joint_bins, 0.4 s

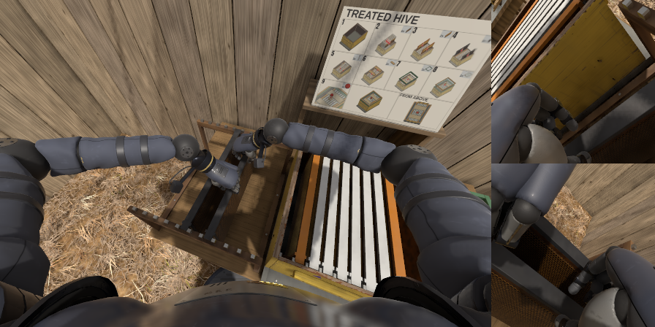R joints 66 27 -85 93 63 -48 -5, 539 7 258, 13 -5 -99, 34 94 0, 16, tips 16 25 124, 15 69 125, 6 43 74, -10 40 66, -21 39 60. L joints 75 43 -101 110 97 -43 -56, 407 59 255, 13 -5 -99, 34 94 0, 16, tips 15 -25 124, 15 -69 126, 6 -43 74, -10 -40 66, -22 -39 59. Torso joints 674. Base. Head 0 54. Camera 123 0 807, 58 0 -81, 0 -100 0

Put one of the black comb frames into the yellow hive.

122 124 126 120 124 134 125 42 128 128 128 128 128 128 128 128 128 128 128 128 128 128 128 121 125 127 121 126 132 122 43 128 128 128 128 128 128 128 128 128 128 128 128 128 128 128 128 128 128 128 128 128
